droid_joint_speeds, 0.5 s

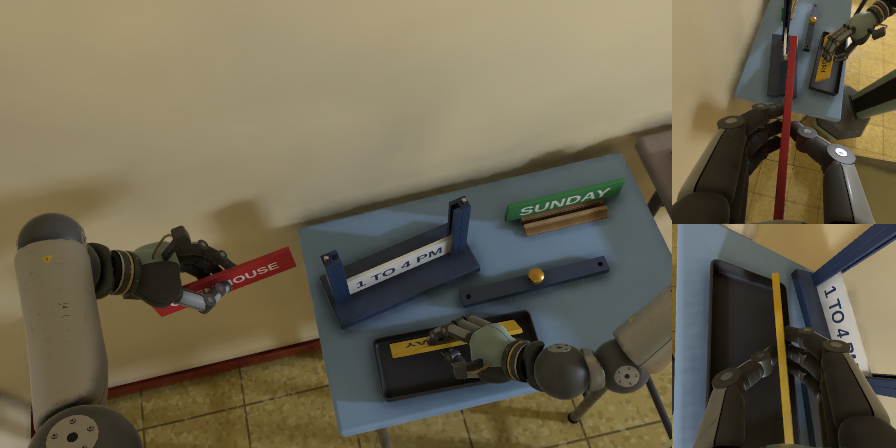R joints 40 40 -115 107 41 -44 90, 435 -65 58, 69 33 -64, 72 -33 61, 2, tips 0 -12 144, 23 7 147, 0 7 146, -23 7 147. L joints 88 28 -109 43 -68 53 101, 651 198 267, -13 -63 -76, -98 19 1, 2, tips 0 12 144, 23 -7 146, 0 -7 146, -23 -7 146. Torso joints 897. Camera 166 174 1187, 44 -16 -88, -53 -84 -11

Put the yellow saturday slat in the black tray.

[-0.03, -0.03, 0.00, -0.07, 0.04, 0.04, -0.02, 1.00, 0.000, 0.000, 0.000, 0.000, 0.000, 0.000, 0.000, 0.000, 0.000, 0.000, 0.000, 0.000, 0.00, 0.00, 0.00, 0.00, 0.00, 0.00, 0.00, 1.00, 0.000, 0.000, 0.000, 0.000, 0.000, 0.000, 0.000, 0.000, 0.000, 0.000, 0.000, 0.000, 0.000]
